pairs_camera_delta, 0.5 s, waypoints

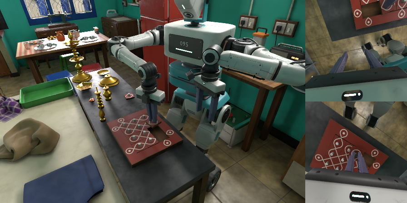R 2 85 902, 9 81 58, 81 28 -52, 12. L 225 50 799, 5 84 55, -45 -47 76, 70. Base. Camera 634, -5 -84 -55

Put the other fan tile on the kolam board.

R: position x=+7 y=+25 z=-12 rotation rx=+0.1 ry=+8.0 rz=+5.1 grip=-3 | L: position x=+0 y=+0 z=+0 | base forward=+0 left=+0 turn_left=+0.0
